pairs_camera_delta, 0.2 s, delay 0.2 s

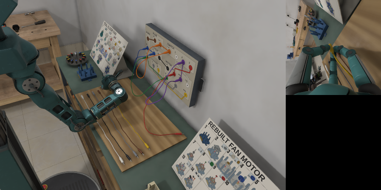R -237 -73 1397, -44 -3 90, 28 95 16, 5, tips 0 -19 152, 6 4 153, -5 3 153. Base. Camera 1766, 2 -77 -63

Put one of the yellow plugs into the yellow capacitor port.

position x=+33 y=-18 z=-28 rotation rx=-3.5 ry=+13.3 rz=-3.3 grip=+2 thumb thumb_x=+0 thumb_y=+8 thumb_z=-4 index index_x=-16 index_y=-10 index_z=-11 middle middle_x=+16 middle_y=-9 middle_z=-11 | base forward=+0 left=+0 turn_left=+0.0
